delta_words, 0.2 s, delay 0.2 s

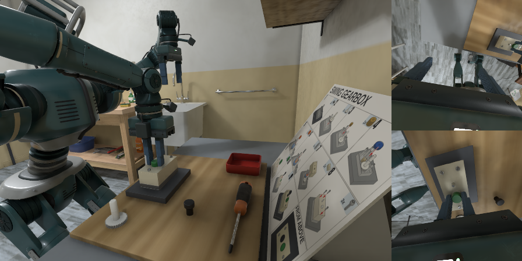R -122 214 499, 0 100 0, 93 0 -36, 23. L -90 13 787, 0 100 0, -35 0 -94, 110. Base. Camera 1159, -2 26 96, 100 6 0

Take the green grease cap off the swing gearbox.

R up 19 near 3 close 23 L right 0 B500500500
